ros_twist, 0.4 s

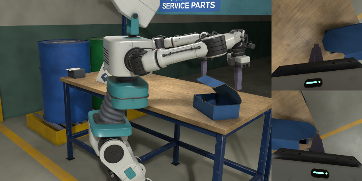R 571 -200 197, 15 3 -99, -3 -100 -3, 0. L 586 188 160, 0 -10 -99, -4 -99 10, 0. Base. Camera -267 -1378 542, 24 93 -26, 97 -25 1

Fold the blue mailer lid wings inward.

right_twist: {linear: {x: -0.002, y: -0.063, z: -0.083}, angular: {x: 0.17, y: 0.32, z: 0.01}}
right_gripper: {position: 0.003}
left_twist: {linear: {x: 0.000, y: 0.000, z: 0.000}, angular: {x: 0.00, y: 0.00, z: 0.00}}
left_gripper: {position: 0.000}
cmd_vel: {linear: {x: 0.000, y: 0.000}, angular: {z: 0.000}}
